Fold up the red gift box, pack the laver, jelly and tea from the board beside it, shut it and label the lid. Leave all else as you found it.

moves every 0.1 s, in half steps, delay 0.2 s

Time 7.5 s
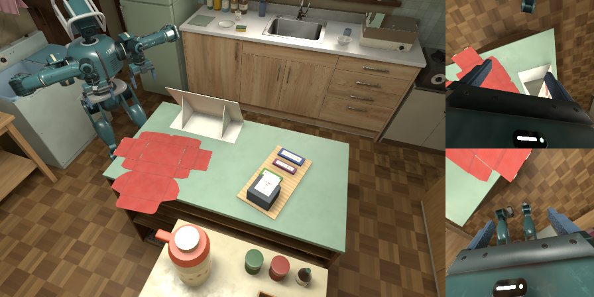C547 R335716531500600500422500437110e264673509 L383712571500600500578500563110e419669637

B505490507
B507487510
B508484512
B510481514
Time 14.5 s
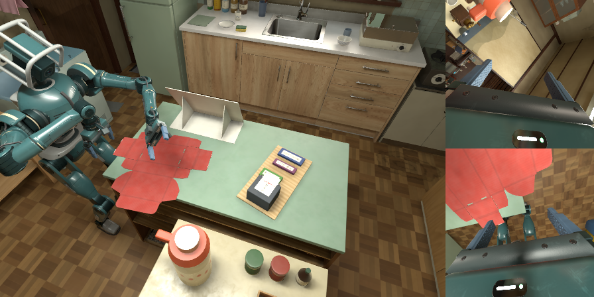C547 R361716450500600500465500406110e311672395 L429700433530495405553418520110e387706556

L512564497541514425500e496508486
L516570502542514429500e496508483
L519576507542514434500e496506486
L523578513545514437500e497504485
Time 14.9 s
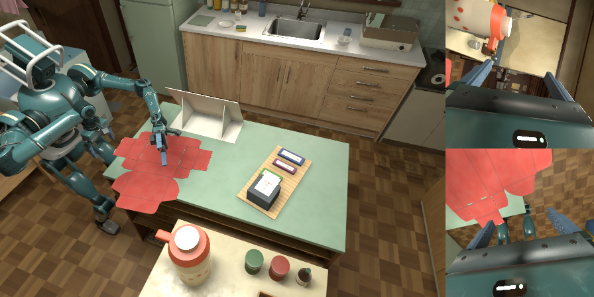C547 R361715450500600500466500406110e311673395 L431711431520507402496400492110e386707552

L528580520547514440500e497502485
L529578526547514448500e495504489
L531576530546514453500e496502486
L535570535543512457500e497502488
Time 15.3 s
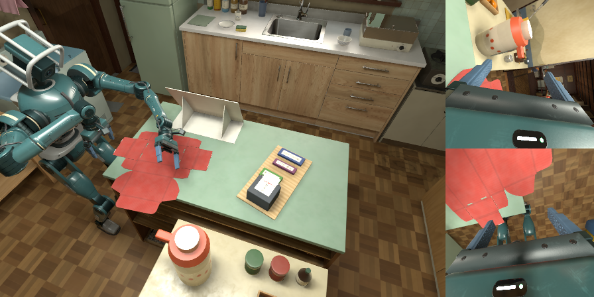C547 R361716450500600500465500406110e311673396 L435727433519529406449421465110e386709549

L535562539541510461500e499500491
L533556538540510466500e496502491
L530550538538508470500e498504489
L529542536534506475500e497504492
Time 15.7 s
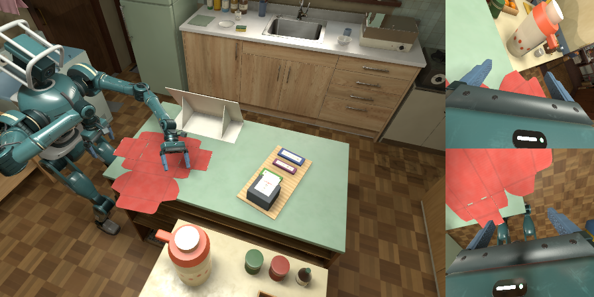C547 R361715450500600500465500406110e311673395 L442743440525551418424457451110e385709547

L527534537530506480500e499504491
L523528531525506483500
L518522524520504487500
L513516520515502490500
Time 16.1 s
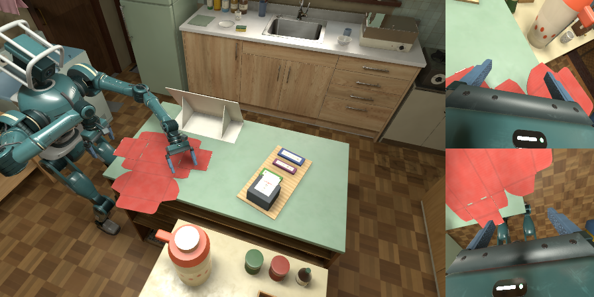C547 R361716450500600500465500406110e311673395 L449752448532565431416486448110e384710545

L510510515510502493500
hold
L501502502502500499500
hold
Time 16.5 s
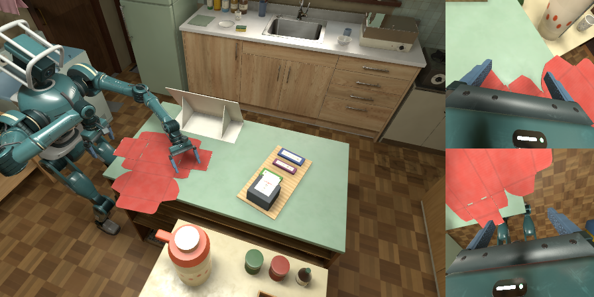C547 R361716450500600500465500406110e311673395 L452756453536570438414499449110e384710544

hold
R501506512503506501500
R500514526505514504496 L500500500501500502494
R501526545510524508500
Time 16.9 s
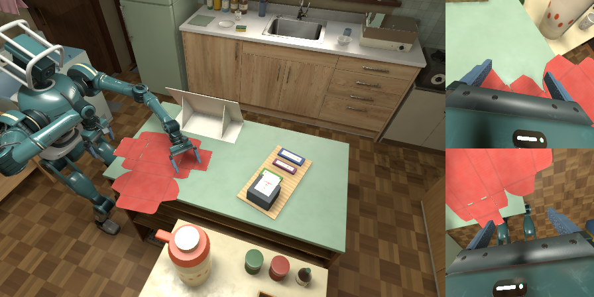C547 R361716450500600500465500406110e311673395 L452756453536570439414500449110e384710544

R502534565514536507485 L500500500500500500479
R503542577518542510500
R502544583518544510484 L500500500500500500477
R504544582520544508500e530516521 L500500500
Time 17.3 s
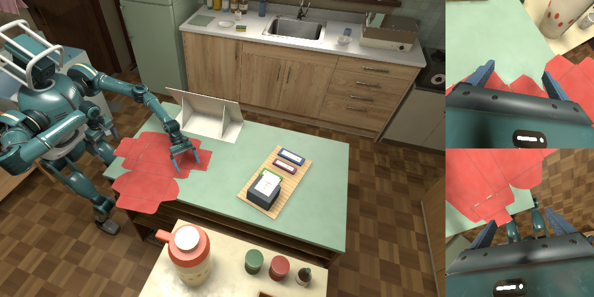C547 R361721460497600507449505414097e316674398 L452756453536571439414500449096e384710544

R504544582520544508482e528516520 L500500500500500500475
R502544583521544510500
R502544583521544510482 L500500500500500500475
R502544583518544510500
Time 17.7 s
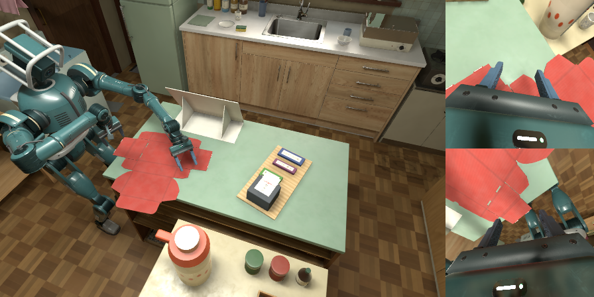C547 R362730478495597523423511437073e323678403 L452756453536571439414500449064e384710544

R502546583518546510483 L500500500500500500475
R504544582520544508500
R502546583521546510483 L500500500500500500478
R502544583521546510500e528516535
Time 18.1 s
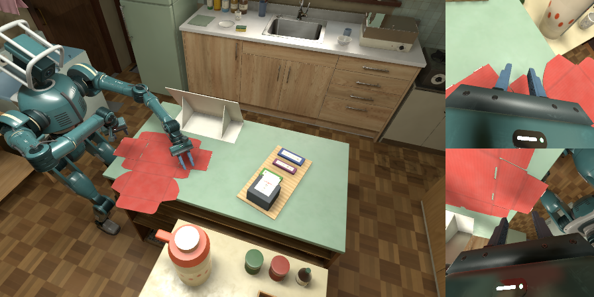C547 R363740496498593538406511467046e330684409 L452756453536571439414500449030e384710544

R504544582520544508482 L500500500500500500488
R504542579517542508500
R504540572517540508487 L500500500
R503530551513530506500
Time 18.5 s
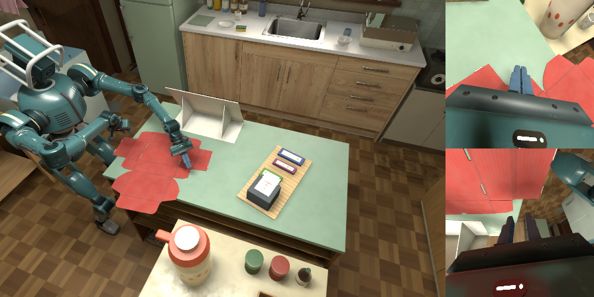C547 R364750514506586551400506501020e336688416 L452756453536571439414500449000e384709544

R500518533509518503493
hold
R502502503
hold
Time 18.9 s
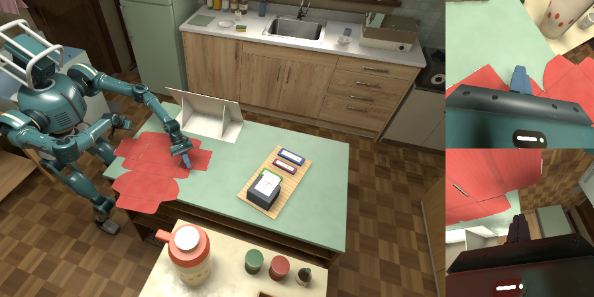C547 R364756526514581557403500524000e341692424 L452756453536571439414500449000e384709544

hold
hold
R503508501 L501508502
R506520501 L505520504500498500500
R507536503500496500500 L510536508500496500500
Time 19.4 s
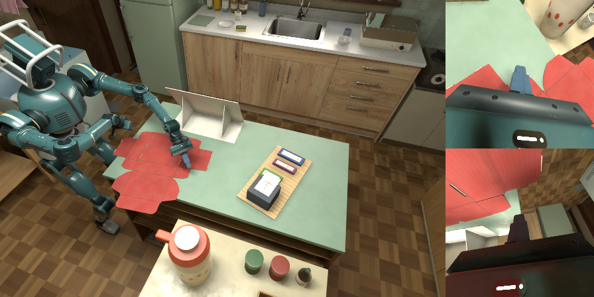C547 R364757527514581557403500525000e341692424 L452756453536571439414500449000e384709544

R509546503500494500500 L514546510500496500500
R508544502500496500500 L513548508500496500500
R506538501 L509542506
R503532501 L505534504500498500500
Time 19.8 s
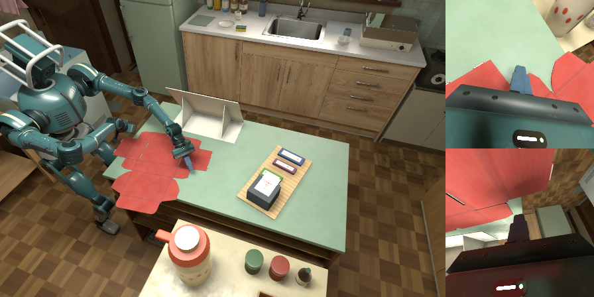C547 R366765528513581557402500522000e342697426 L455765455537571440415500447000e383713542

R502524499 L501524502
R502516499 L499518498
R500510500 L500514500
R500506500500498500500
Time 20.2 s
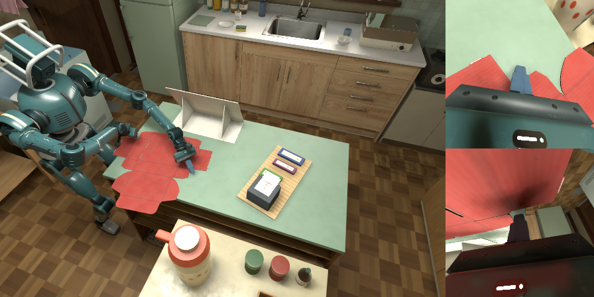C547 R366771528513581557402500522000e342701427 L455770455538571440416500446000e381717539

Re501496502
hold
hold
R494504487500496500500 L494510509503496501500
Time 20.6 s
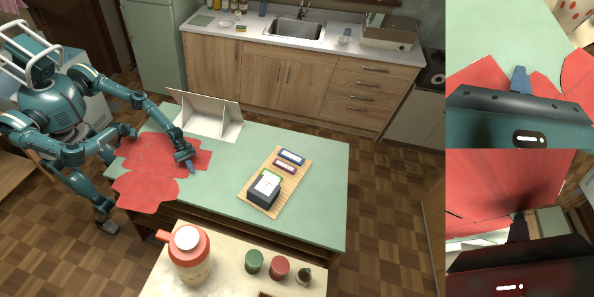C547 R366772528513581558402500521000e342702427 L455770455538570440416500446000e381717539

R483506471500492500500 L489506519503490501500
R464506452498486501500 L482506534503484501500
R445506443498480501500 L475506543501478502500e520484566
R437510441498476501500 L475506543501476502500e514486558
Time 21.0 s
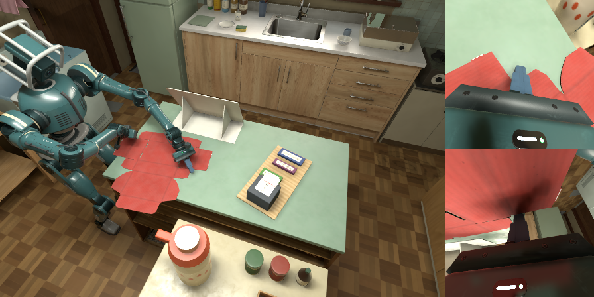C547 R364772524511580559401501517000e341701424 L454770457541570442418500442000e383716543

R433514446498474504500 L475506538501474502500
R433518446497474502500 L472506538501474502500
R437516448498474501500 L469506537501474502500
R440512446498474501500 L469506537503474501500
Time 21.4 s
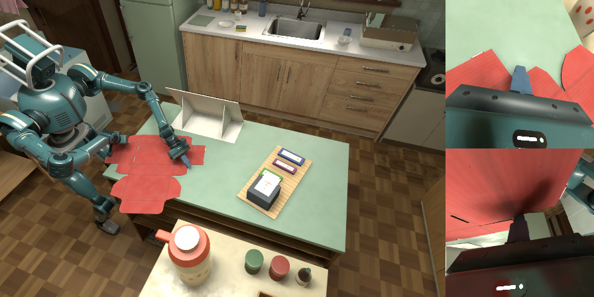C547 R351773513500580559400500499000e335701413 L449770465551570450430500428000e386713555

R443506446498476501500e463496455 L469506537501476502500
R456502455498482501500e469496468 L474506529501480502500
R472502468498486501500e477500477 L481506522502486503500
R486502483e489500491
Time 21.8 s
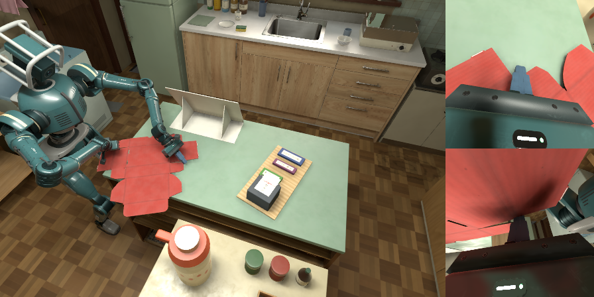C547 R338775502489581558402501481000e327702404 L443770473559570460444500417000e386713563

R496502493e498496497 L494504506501498502500
hold
hold
R491500489500496500500 L494504509501496502500
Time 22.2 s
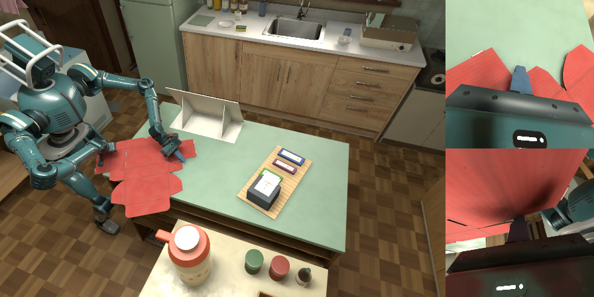C547 R336775499486581557403500477000e324702401 L442770475561570463448500415000e386713564

R479500475500490500500 L487504516501490502500
R465500458500482500500 L473504528503482501500
R454500444500476500500 L464504536503476501500
R450500439500474500500 L457502540500474500500e499502520
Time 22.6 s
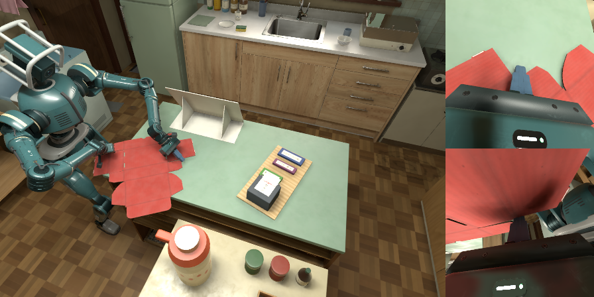C547 R333775497484581557404500473000e322702399 L441771476562571465451500413000e386713565

R451500437500472500500 L452502544500472500500e498504518
R453500435500472500500 L448502544500472500500e498502516
R455500436500472500500 L444500542500472500500e498506511
R459500434500470500500 L440500544501470502500e497510507
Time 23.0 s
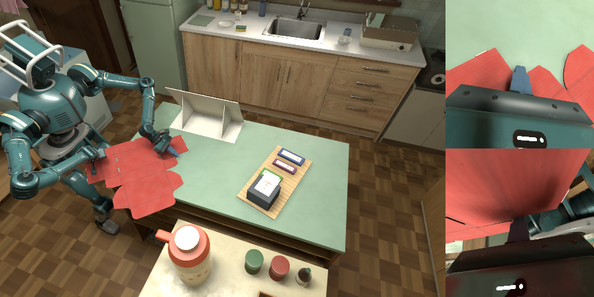C547 R322775482473581552412500453000e311702390 L431771486568570479471500404000e386714570

R461500434500470500500 L439502542501470502500e497512502
R472500451500476500500 L451502535501476502500
R485500469500484500500 L466504525501484502500
R495502484 L484504513501492502500
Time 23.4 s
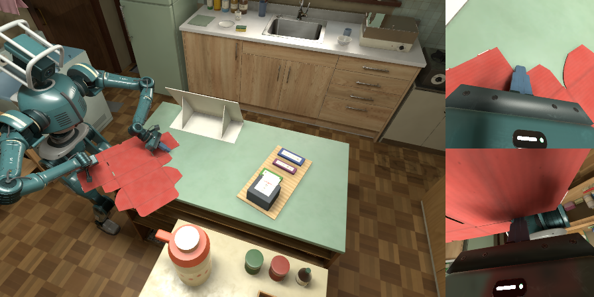C547 R313775468463581545423501436000e299700384 L418770495571570493491500400000e385716572

hold
hold
hold
hold
hold
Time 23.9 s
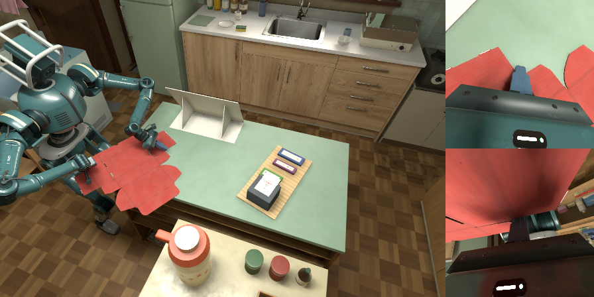C547 R312775465460581543427500432000e296700383 L416770497571571498496500400000e385717572

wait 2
R499502491500494500500 L491504511500494500500
R495502482500488500500 L480504525500488500500
R495500474500480500500 L467504544501482502500e499500513
R499500469500476500500 L459502561501476502500e503482515
R508500476500474500500 L461502571500472500500e505470518
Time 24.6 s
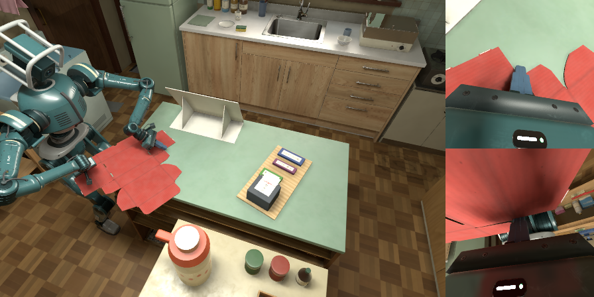C547 R311775463458581541430500429000e295700383 L414770499571570501501500400000e385718572

R513500484500474500500 L467502574500472500500e504466521
R519500490498474501500 L469502576501474502500e503462519
R524500493500474500500 L467500574501474502500e503462522
R527502497499474498500 L466500575501474502500e500464519
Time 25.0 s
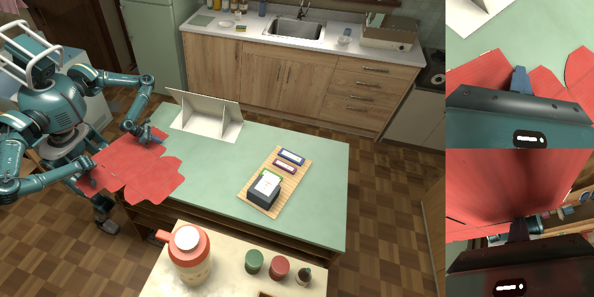C547 R312775458451581533444500417000e298699384 L406771514570570514519500402000e386713576

R525502498499474498500 L465500571500474500500e498476523
R522500497500480500500 L471502555500478500500e496494519
R516500499500488500500 L481502537501486502500
R507502500500494500500 L490502518
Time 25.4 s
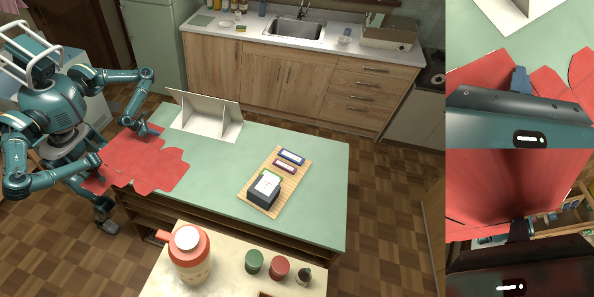C547 R317775457446581523461500408000e307699388 L398771529566571526537500407000e386706581

hold
L500502500500498500500
R500500500
hold
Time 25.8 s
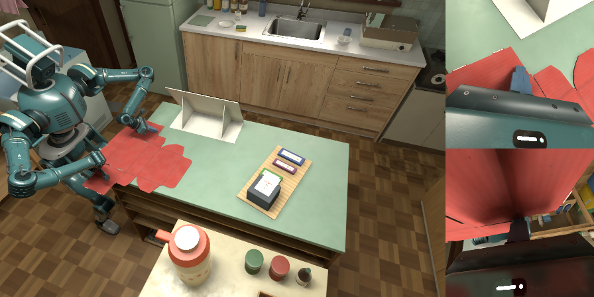C547 R319775457444581519467500406000e310699390 L396771534564571531543500410000e385706584

hold
hold
hold
R499500498
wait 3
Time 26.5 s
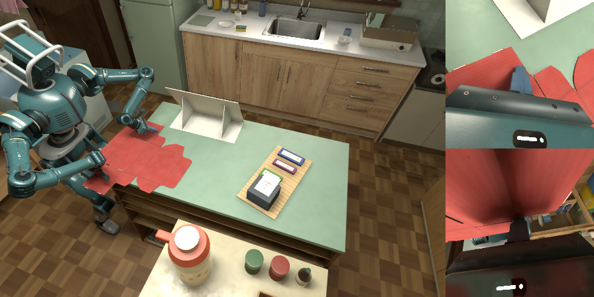C547 R319775457444581520467500406000e310699390 L396771534563571531544500410000e385706583

R502500499500494500500 L492500506500498500500e502494499
R502500496500490500500 L483500511500494500500e503490498
R503500493500488500500 L480500513500494500500e502492496
R503500493500488500500 L480500513500492500500e502494496
R502500496 L481500515500492500500e501498502
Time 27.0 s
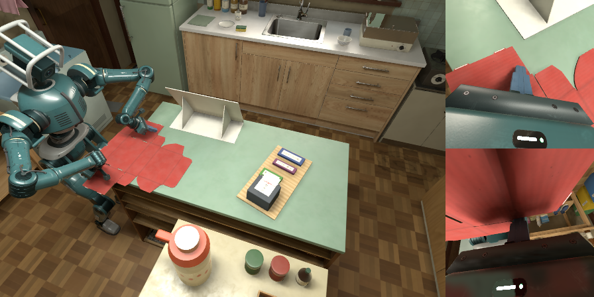C547 R319775456444581518470500405000e311699390 L394771535563571532545500411000e385705583

L481500515500492500500
hold
L497500502
hold
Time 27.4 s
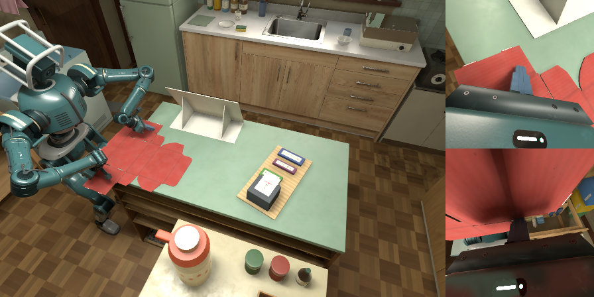C547 R320775455443581514476500403000e312699391 L389771539561571536551500414000e385705583

hold
R501500497500498500500 L493500504500498500500
R501500497500494500500 L485500510500494500500
R501500497500492500500 L480500513500492500500
R502502499500494500500e509492503 L482500512500494500500
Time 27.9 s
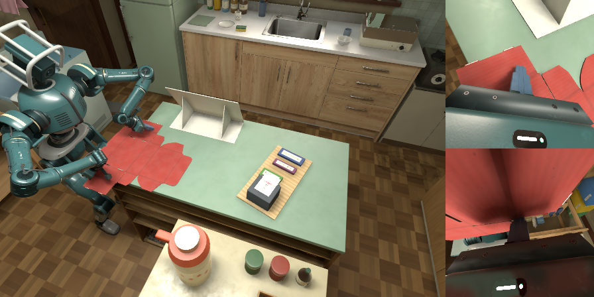C547 R320775455443581514476500403000e312699391 L389771540561571537552500414000e385705583

R502502499 L488500508
hold
hold
hold
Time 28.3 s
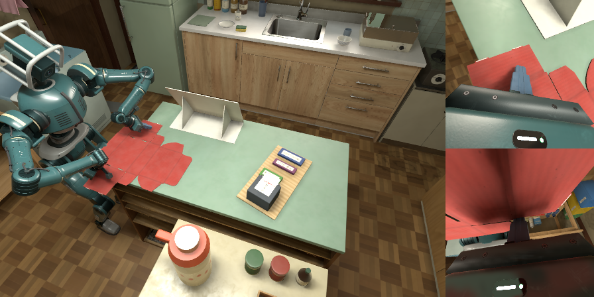C547 R320775455442581512480500402000e313698392 L385771542559571539555500417000e385706583

R496494498 L508492504
R492486496 L516480506
R487474494 L519460507e497462514
R482464495 L516444506
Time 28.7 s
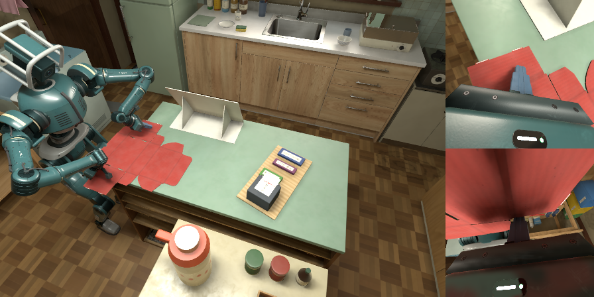C547 R320774454442581512480500402000e313698392 L386769543559571539555500417000e385706584

R484450494 L509444503
R491440497 L504454502501498502500e499446503
R494446499 L501474502e501456490
R499460498 Le500482493
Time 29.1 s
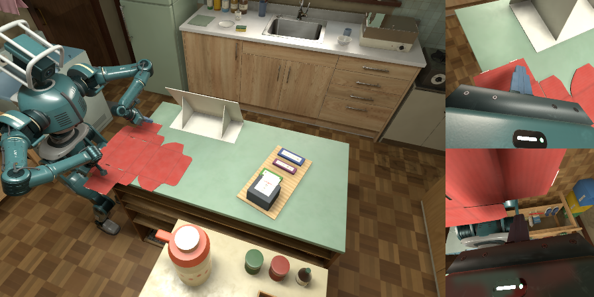C547 R316765453442581512480500402000e309694389 L389759544559571539555500417000e384698588

R500478500 L500500500500500500500
hold
hold
hold
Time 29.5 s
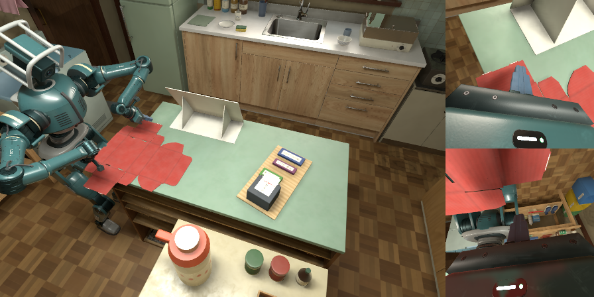C547 R316758453442581512480500402000e306690388 L389756544558571540556501417000e384692587

B495500499
B483501496
B468502493
B459502491
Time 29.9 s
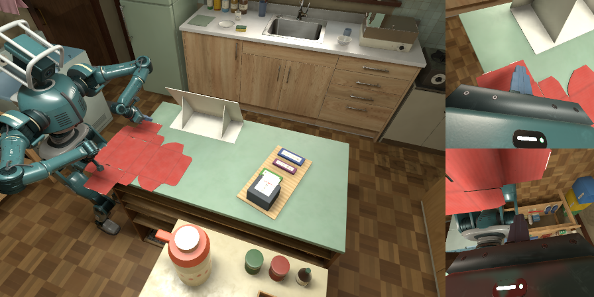C547 R316758453442581512480500402000e305690389 L389756544558571540556501417000e384692587

B461501492
B472501494
hold
hold
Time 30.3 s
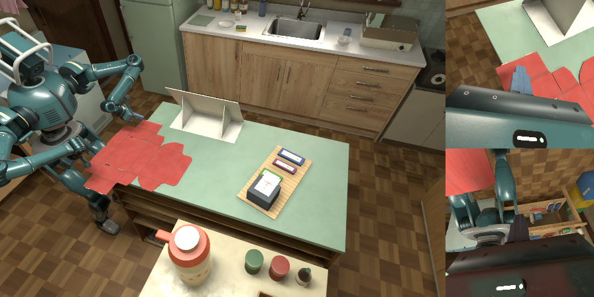C547 R298758459443581513478500403000e289690394 L373756548560571538553500415000e371692591

hold
hold
hold
hold
